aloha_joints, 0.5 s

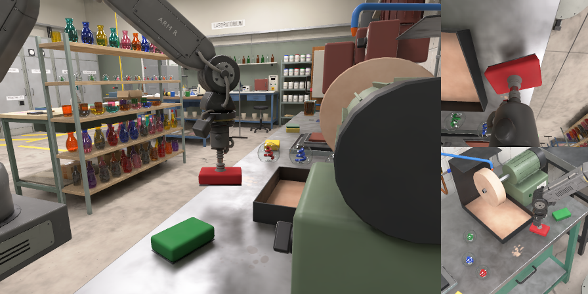R joints 60 27 7 104 -4 49 -67, 338 -381 70, 0 0 -100, -28 96 0, 0. Torso joints 460. Camera -194 -606 257, 90 38 -23, 38 -92 -2
[1.039, 0.473, 0.124, 1.810, -0.078, 0.859, -1.167, 0.00, 0.460]

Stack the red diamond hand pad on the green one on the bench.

[1.068, 0.451, 0.135, 1.826, -0.080, 0.866, -1.243, 0.00, 0.460]
